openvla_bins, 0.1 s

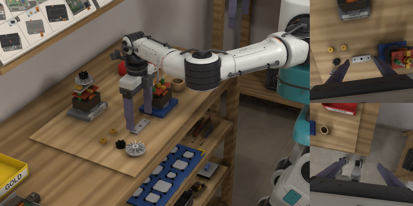R 302 -309 1863, 3 84 54, 46 -49 74, 128. L -48 46 1618, 3 84 54, 50 -48 72, 95. Base. Camera 955, -3 -84 -54

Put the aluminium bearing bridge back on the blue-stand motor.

128 128 128 128 128 128 255 129 133 130 128 128 128 189 128 128 128
